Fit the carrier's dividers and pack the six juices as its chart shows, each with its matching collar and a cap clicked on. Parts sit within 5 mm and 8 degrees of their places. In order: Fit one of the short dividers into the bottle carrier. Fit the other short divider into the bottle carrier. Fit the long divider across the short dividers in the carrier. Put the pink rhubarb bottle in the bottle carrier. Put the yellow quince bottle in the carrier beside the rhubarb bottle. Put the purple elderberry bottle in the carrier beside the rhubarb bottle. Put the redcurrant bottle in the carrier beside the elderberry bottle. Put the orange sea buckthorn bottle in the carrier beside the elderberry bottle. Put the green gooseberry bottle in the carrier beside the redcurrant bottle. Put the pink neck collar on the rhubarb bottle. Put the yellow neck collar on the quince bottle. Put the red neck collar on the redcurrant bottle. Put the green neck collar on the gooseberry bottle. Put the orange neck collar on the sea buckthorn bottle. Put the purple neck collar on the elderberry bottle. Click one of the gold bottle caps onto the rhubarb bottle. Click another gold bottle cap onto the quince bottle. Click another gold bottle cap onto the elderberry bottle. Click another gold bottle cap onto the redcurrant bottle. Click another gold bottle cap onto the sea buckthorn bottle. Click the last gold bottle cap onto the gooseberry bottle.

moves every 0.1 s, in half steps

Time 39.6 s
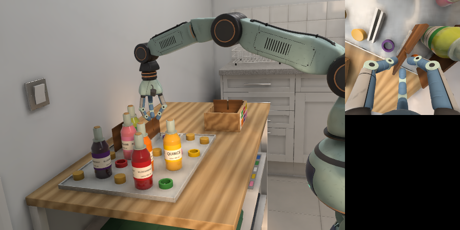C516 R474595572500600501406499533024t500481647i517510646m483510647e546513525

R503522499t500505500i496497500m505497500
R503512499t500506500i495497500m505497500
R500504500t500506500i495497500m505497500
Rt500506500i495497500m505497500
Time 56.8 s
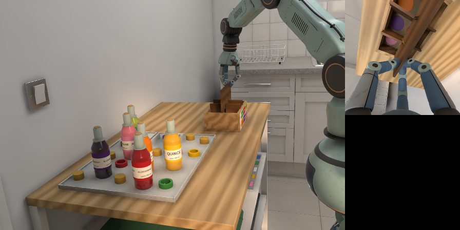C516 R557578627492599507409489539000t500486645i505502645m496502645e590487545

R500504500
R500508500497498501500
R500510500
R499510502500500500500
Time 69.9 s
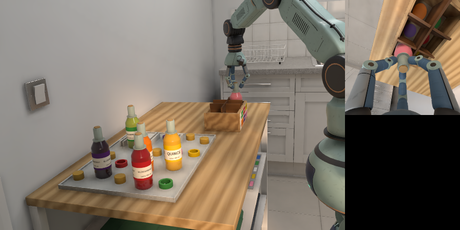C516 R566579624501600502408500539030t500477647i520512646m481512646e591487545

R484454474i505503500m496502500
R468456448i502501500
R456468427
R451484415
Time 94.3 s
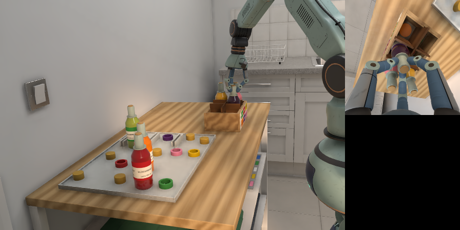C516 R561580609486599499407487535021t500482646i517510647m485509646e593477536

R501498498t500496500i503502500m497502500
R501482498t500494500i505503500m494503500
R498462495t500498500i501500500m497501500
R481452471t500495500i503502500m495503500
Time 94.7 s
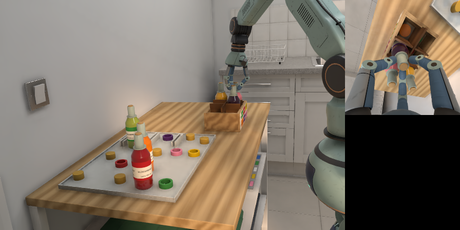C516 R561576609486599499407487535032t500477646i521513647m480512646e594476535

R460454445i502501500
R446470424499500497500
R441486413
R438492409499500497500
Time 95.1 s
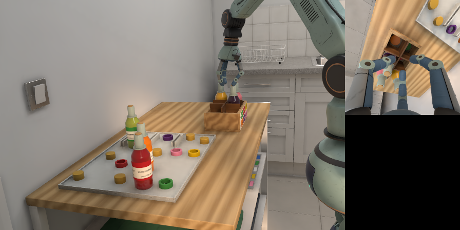C516 R551570593487599500407488535037t500474646i523513647m477514646e592469523

R441494413
R440496410499500497500
R438496409
R438496409499500497500
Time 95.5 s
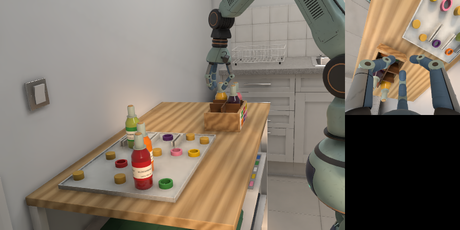C516 R537568574489599500407490535038t500473646i523514647m477514646e589464512

R439496412499500497500
R439496412499500497500
R438498409499500497500
R438496409
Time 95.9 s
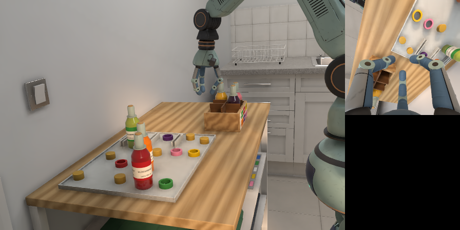C516 R524568554492600500407492535038t500473646i523514647m477514646e586462503

R439496412499500497500
R440496410
R439496412499500497500
R439496412499500497500
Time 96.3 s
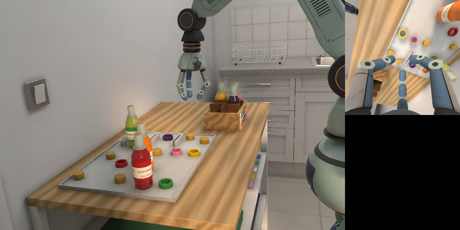C516 R511567534494600501407494535038t500473646i523514647m477514646e582462497

R440498410499498497500
R440496410
R439496412499500497500
R439496412
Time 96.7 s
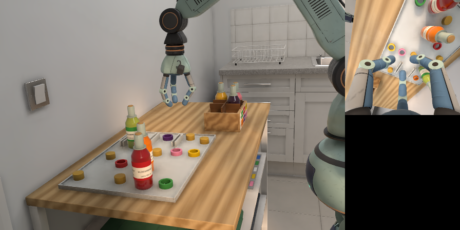C516 R497566514496600501406496535038t500473646i523514647m477514646e575465492

R438498409499500497500
R440496410
R438496409
R439498412498500499500
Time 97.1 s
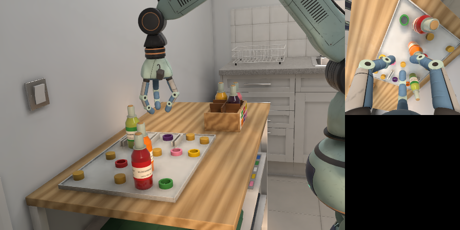C516 R484565494498600501406497535038t500473646i523514647m477514646e566470486

R439502412499500497500
R442508418
R452516429
R474522458
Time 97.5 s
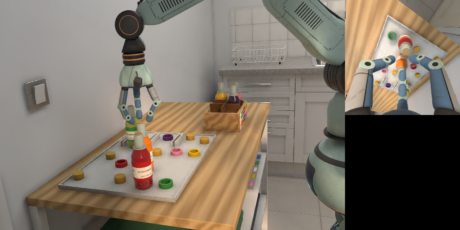C516 R472567476499600501406499535038t500473646i523514647m477514646e555478479

R491526487500500500500
R499518502
R501508503
hold
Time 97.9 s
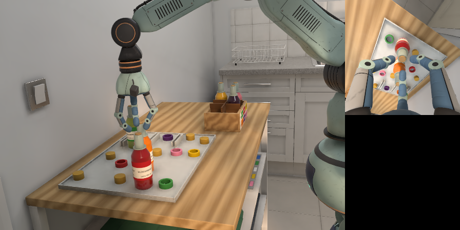C516 R470571475499600501406499535038t500473646i523514647m477514646e553480478

R500500500
hold
hold
R500510500
R500522500499498502500
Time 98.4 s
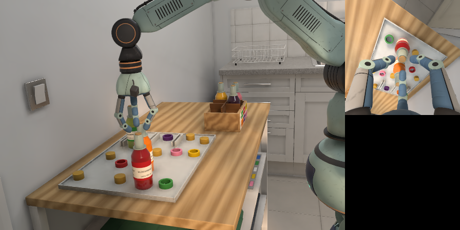C516 R470571475499600501406499535038t500473646i523514647m477514646e553480478

R500532500
R500536500t500504500i495497500m504497500
R500532500
R498522499t500504500
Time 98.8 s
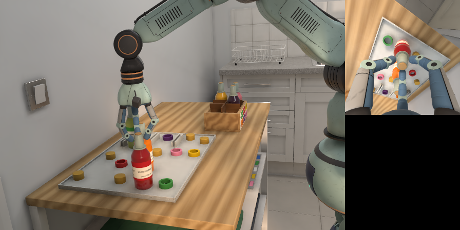C516 R470579475499600501406499534032t500476646i520512647m479512647e551482478

R500510500t500504500i495497500m504498500
R501504498t500504500i495497500m504498500
Rt500504500i495497500m504498500
Rt500499500i500499499m504497500
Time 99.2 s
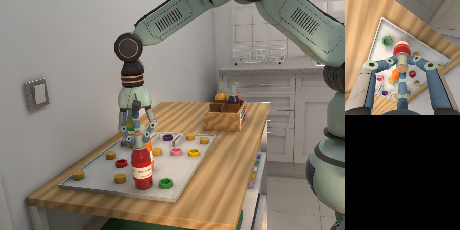C516 R470580474499600501406498534024t500480647i517510648m483510647e551483478

Rt500505498i492495496m507496497
Rt500518491i477486485m521488487
Rt500524487i470483478m527484480
Ri471483479m526485481
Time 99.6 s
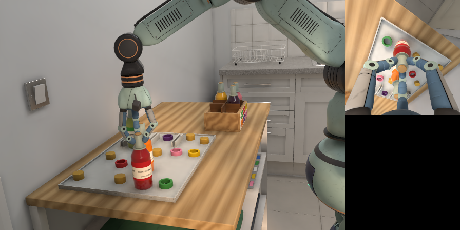C516 R470580474499600501406498534020t500481646i515509646m485509646e551483478

R500494500t500522488i472483480
R502484501
R507466508t500523487i471482478m527484480
R521446521500498500500t500526485i467480474m530483476
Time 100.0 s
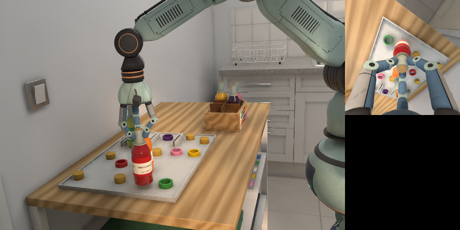C516 R471576476499600501406498534020t500481646i515509646m485508646e552481478

R541440538500496500500t500528482i465478470m533481472
R559452556500496500500t500530481i464477468m534480470
R571466569501496498500m534480471
R574476572501496498500
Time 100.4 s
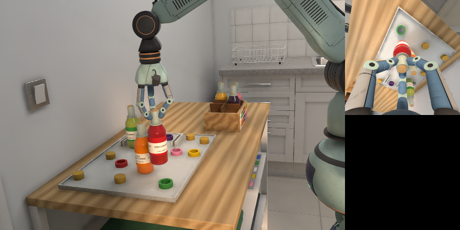C516 R484567488498600501405498531019t500482645i515509646m486508645e564471483

R574482572501496498500
R575486573501494498500
R576486571501494498500
R574486572500494500500
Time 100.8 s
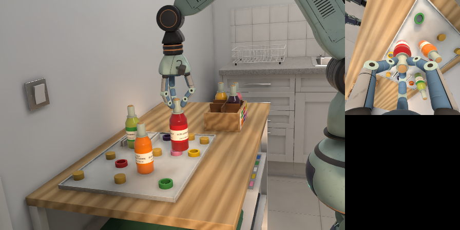C516 R501564504499600501404498527019t500482645i515509646m486508645e577463488

R573486574500494500500
R572486576501494498500
R566486579501494498500
R563486585501494498500
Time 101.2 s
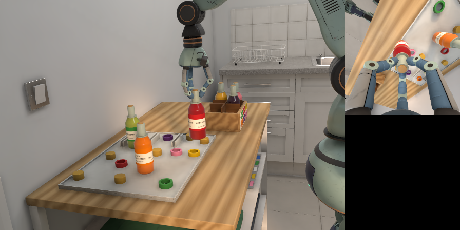C516 R516561522499600500402499522019t500482645i515509646m486508645e587459491

R558486585501494498500
R555486587501494498500
R549486591501494498500
R543484593503494499500
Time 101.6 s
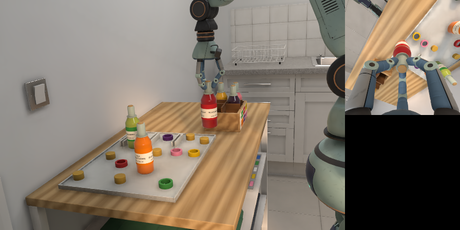C516 R528559541499600500402499517019t500482645i515509646m486508645e592458495

R540484596503494499500
R536486598501494498500
R531488600501494498500
R525486602502494501500
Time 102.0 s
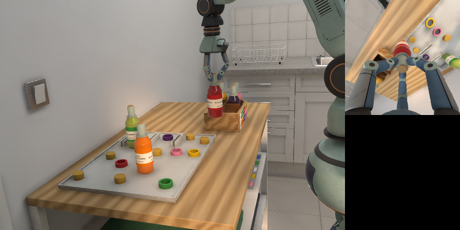C516 R535556563500600500401500513019t500482645i515509646m486508645e591460502

R523486603502494501500
R521486602503494499500
R519488601503494499500
R518486603
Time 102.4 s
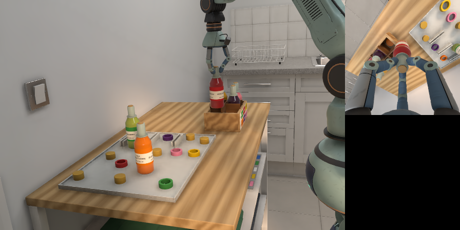C516 R540554586500600501400499508019t500482645i515509646m486508645e588466514

R519488601500496500500
R521488602500494500500
R520492599
R517498591503498499500
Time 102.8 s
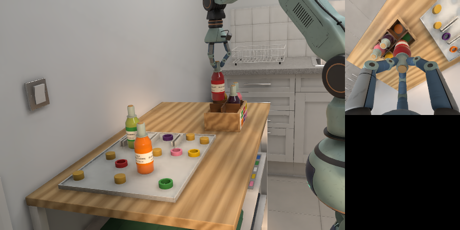C516 R544552608500600500400500506019t500482645i515509646m486508645e586476530

R513506569503498499500i465476468m534481471
R506516532
R501516507
R500506500
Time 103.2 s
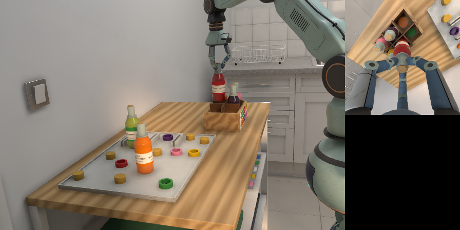C516 R545555615500600501400500505019t500482645i515509646m486509645e585482537

hold
hold
R501498498
hold
hold
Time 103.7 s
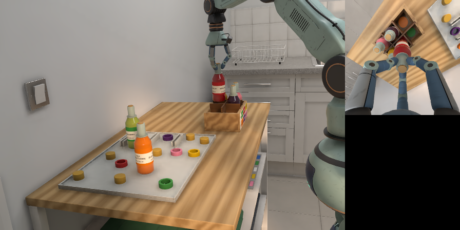C516 R545556615500600501400500505019t500482645i515509646m486509645e585482537

hold
R497512501498500499500
R496528500496500500500
R497542501496500500500
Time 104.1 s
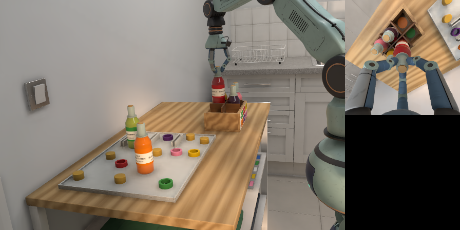C516 R545560615500600499400500505019t500482645i515509646m486509645e584483538

R500546500
R501550498
R501552498
R500552500t501530481m533480472
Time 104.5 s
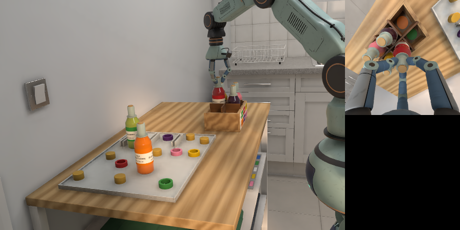C516 R545572614500600498400500505019t500482645i515509646m486509645e583486540

R500550500
R500540500
R500526500
R500512500
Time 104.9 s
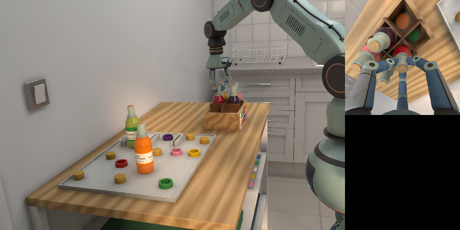C516 R545580615500600499400500505019t500482645i515509646m486509645e582489542

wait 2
R501502498t500516492i479486487m518489488
Rt500499500i499500500m501500500
Rt500498500i502501500m498501500
R500498500t500496500i503502500m497502500
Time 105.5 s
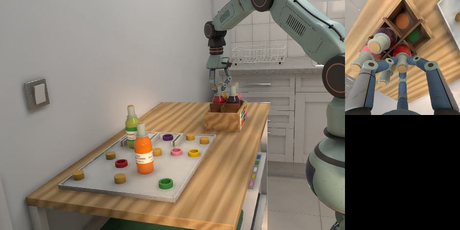C516 R545580615500600499400500505023t500479646i517510647m484510646e582488542

R500482500t500496500i503502500m497502500
R498462495t500500499i500500499m501500500
R483452471t500498500i505502500m496502500
R462456446t500497501i504502500m495502500
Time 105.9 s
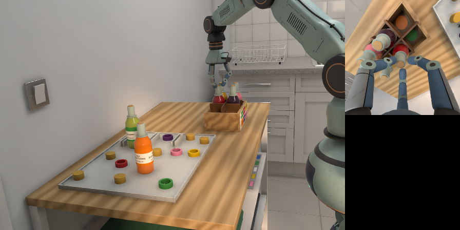C516 R543573612500600499400500505028t500477645i519511646m482511646e582485539

R449470423
R444484414
R440492410500500500500i501501500
R440494410t500499500m499500501
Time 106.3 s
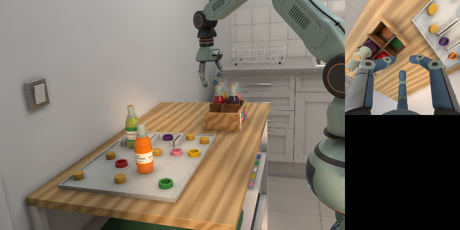C516 R531569594500600499400500505037t500474646i523513647m477513646e579477527

R440496410
R442496411
R441496408
R440496410
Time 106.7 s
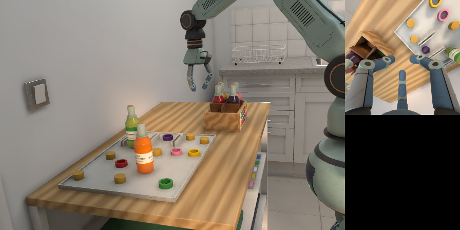C516 R518568574500600500400500505038t500473646i523513647m476513647e576473517

R442496411500500500500
R442496411
R442494411
R440496410
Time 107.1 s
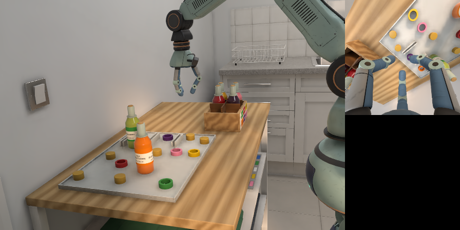C516 R505567554500600500400500505038t500473646i523513647m476513647e572471509

R440496410499500502500
R442496411
R442496411
R442496411500500500500
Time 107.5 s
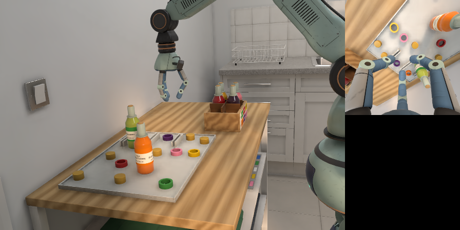C516 R492566534500600500400500505038t500473646i523513647m476513647e567472501

R440496410
R440496410
R442498411
R443500412
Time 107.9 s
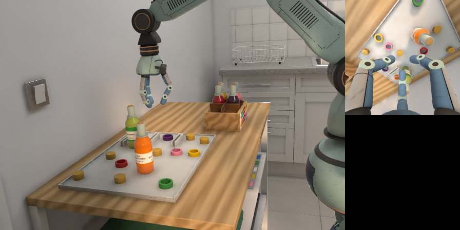C516 R479565514500600501400500505038t500473646i523513647m476513647e560476494

R447508418
R452516429501500503500
R471522459
R491524487
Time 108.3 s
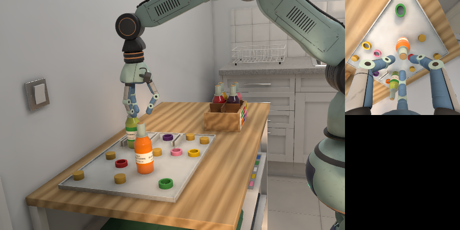C516 R470568500499600501400499505038t500473646i523513647m476513647e553481489

R500518500
hold
hold
hold
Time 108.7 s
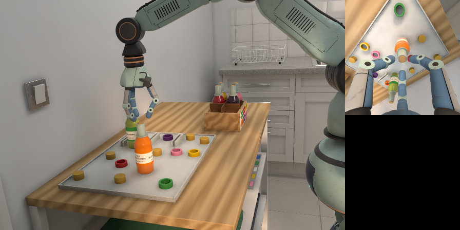C516 R470570500499600501400499505038t500473646i523513647m476513647e553482489

R502512501
R502526501
R500534500
R500536500t500505500i496498500m505498500
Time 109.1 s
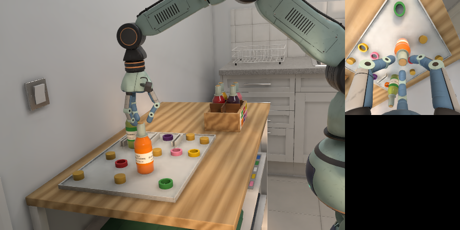C516 R470575500499600501400499505038t500473646i523513647m476513647e552483489

R500532500
R500524500i496498500m505497500
R500512500t500505500i496497500m505497500
R500504500i496497500m505497500
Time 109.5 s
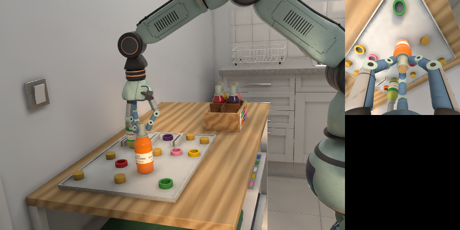C516 R470580500499600501400499505027t500479646i519511647m482510647e550484489

Rt500505500i496497500m505497499
Rt500501500i499499500m502499499
Rt500512494i485491491m516491490
Rt500524486i471484479m530483478
Rt500531479i463479468m537479467
